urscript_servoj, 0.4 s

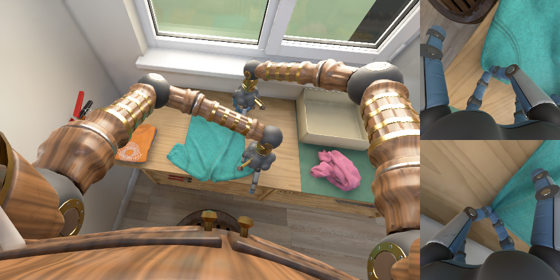R joints 19 78 -116 71 87 -61 -34, 749 -70 872, 0 0 -100, 1 100 0, 0, tips 0 -9 180, 116 0 177, 0 8 179, -115 0 177. L joints 7 65 -110 101 60 -78 11, 439 -144 865, 0 0 -100, 1 100 0, 0, tips 0 11 178, 121 0 174, 0 -9 181, -125 0 173. Torso joints 485. Base. Camera 103 9 1710, 46 7 -88, 15 -99 0
servoj([0.3314, 1.3701, -2.0254, 1.2417, 1.5106, -1.0726, -0.5923]) # right
rq_move(255) # right
set_thumb([0.000, -0.009, 0.180]) # right
set_index([0.116, 0.000, 0.177]) # right
set_middle([0.000, 0.008, 0.179]) # right
set_ring([-0.115, 0.000, 0.177]) # right
servoj([0.1277, 1.1261, -1.9120, 1.7681, 1.0550, -1.3620, 0.1934]) # left
rq_move(255) # left
set_thumb([0.000, 0.011, 0.178]) # left
set_index([0.121, 0.000, 0.174]) # left
set_middle([0.000, -0.009, 0.181]) # left
set_ring([-0.125, 0.000, 0.173]) # left
set_torso([0.485])
set_base([0.000, 0.000, 0.0000])

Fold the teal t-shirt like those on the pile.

set_thumb([0.000, 0.020, 0.160]) # right
set_index([0.115, 0.000, 0.177]) # right
set_middle([0.000, -0.029, 0.149]) # right
servoj([0.0751, 1.1177, -1.8824, 1.7270, 1.0624, -1.3713, 0.1957]) # left
set_thumb([0.000, -0.015, 0.161]) # left
set_index([0.116, 0.000, 0.177]) # left
set_middle([0.000, 0.033, 0.148]) # left
set_ring([-0.127, 0.000, 0.173]) # left
set_base([0.000, 0.000, -0.0003])
